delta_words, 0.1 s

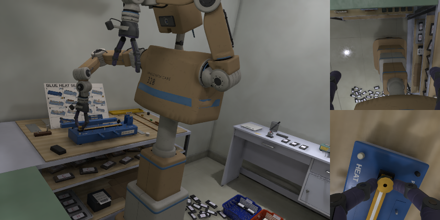R -421 502 1263, -1 100 -4, -86 1 51, 18, tips 0 -17 146, 0 17 146. L -132 76 835, 0 100 0, -69 0 72, 126, tips 0 75 146, 0 -74 147. Base. Camera 600, 4 25 97, 99 -15 0

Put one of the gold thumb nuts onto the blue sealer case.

R right 0 cw 7 close 15t500513495i500481492 L right 0 B500500500
